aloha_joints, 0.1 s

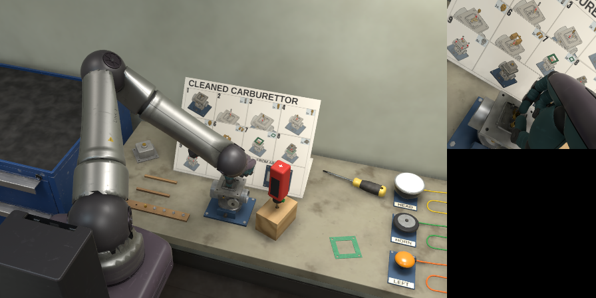R joints -24 71 -59 115 -49 -64 72, 519 -117 115, 6 9 -99, 100 -1 6, 0, tips 18 36 106, 19 55 108, 7 44 65, -10 41 58, -22 41 53. Torso joints 808. Base. Camera -445 -399 1097, 72 23 -65, 30 -95 0
[-0.413, 1.242, -1.024, 2.013, -0.853, -1.121, 1.263, 0.00, 0.018, 0.036, 0.106, 0.019, 0.055, 0.108, 0.007, 0.044, 0.065, -0.010, 0.041, 0.058, -0.022, 0.041, 0.053, 0.808, 0.000, 0.000, 0.000]

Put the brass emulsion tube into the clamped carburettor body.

[-0.413, 1.242, -1.024, 2.013, -0.853, -1.120, 1.263, 0.06, 0.018, 0.032, 0.106, 0.018, 0.061, 0.108, 0.007, 0.044, 0.066, -0.010, 0.041, 0.059, -0.021, 0.040, 0.053, 0.808, 0.000, 0.000, 0.000]
